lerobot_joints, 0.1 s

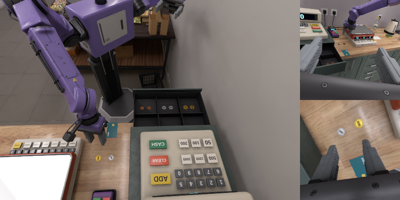R joints 150 23 -10 92 137 48 46, 555 -462 142, 22 -19 -96, -85 -51 -9, 44. L joints 144 95 60 134 -9 -45 143, 388 146 393, 28 -96 -7, -96 -28 3, 94. Torso joints 791. Camera 815 -472 709, -35 44 -83, 74 67 5
{"right_j1.pos": 150.2, "right_j2.pos": 22.7, "right_j3.pos": -9.9, "right_j4.pos": 92.2, "right_j5.pos": 137.0, "right_j6.pos": 47.8, "right_j7.pos": 46.0, "right_grip.pos": 46, "left_j1.pos": 144.3, "left_j2.pos": 95.1, "left_j3.pos": 59.9, "left_j4.pos": 134.4, "left_j5.pos": -9.3, "left_j6.pos": -44.7, "left_j7.pos": 142.9, "left_grip.pos": 100, "t1.pos": 790.6}

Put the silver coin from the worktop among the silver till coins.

{"right_j1.pos": 142.5, "right_j2.pos": 26.8, "right_j3.pos": -5.6, "right_j4.pos": 87.7, "right_j5.pos": 133.6, "right_j6.pos": 43.0, "right_j7.pos": 37.7, "right_grip.pos": 46, "left_j1.pos": 144.3, "left_j2.pos": 95.1, "left_j3.pos": 59.9, "left_j4.pos": 134.4, "left_j5.pos": -9.2, "left_j6.pos": -44.7, "left_j7.pos": 142.8, "left_grip.pos": 100, "t1.pos": 790.6}
